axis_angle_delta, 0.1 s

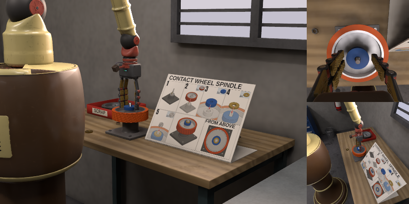R 498 -160 133, -1 0 -100, -37 -93 0, 67. Base. Camera -1100 -894 512, 91 36 -21, 36 -93 0

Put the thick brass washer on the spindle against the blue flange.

position: 0.1 0.0 2.7; rotation: -0.93 -0.36 0.00 0.5; gripper: 5.0
base: 0.0 0.0 0.0
